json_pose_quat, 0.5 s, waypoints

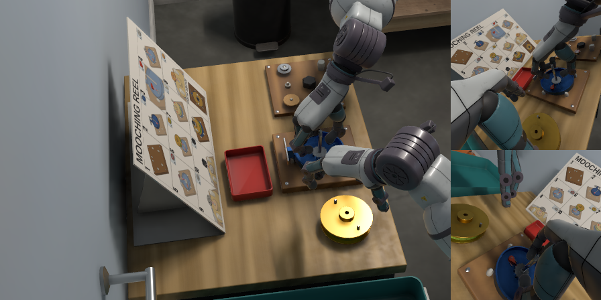R 606 360 46, -4 3 -100, 68 73 0, 19, tips 25 30 134, 26 84 136, 8 55 84. L 511 511 114, -3 -12 -99, -97 24 0, 119, tips 21 14 152, 30 -129 154, 6 -130 154. Camera 399 1415 1311, 24 -60 -76, -95 -30 -6
{"right": {"position": [0.606, 0.360, 0.046], "rotation": [0.023, -0.368, -0.930, -0.009], "gripper": 0.019, "thumb": [0.025, 0.030, 0.134], "index": [0.026, 0.084, 0.136], "middle": [0.008, 0.055, 0.084]}, "left": {"position": [0.511, 0.511, 0.114], "rotation": [0.047, 0.616, -0.785, 0.037], "gripper": 0.119, "thumb": [0.021, 0.014, 0.152], "index": [0.030, -0.129, 0.154], "middle": [0.006, -0.130, 0.154]}}

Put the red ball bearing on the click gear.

{"right": {"position": [0.622, 0.330, 0.093], "rotation": [0.021, -0.523, -0.852, -0.014], "gripper": 0.026, "thumb": [0.024, 0.025, 0.133], "index": [0.025, 0.090, 0.135], "middle": [0.008, 0.054, 0.092]}, "left": {"rotation": [0.048, 0.616, -0.785, 0.037], "index": [0.030, -0.130, 0.154]}}
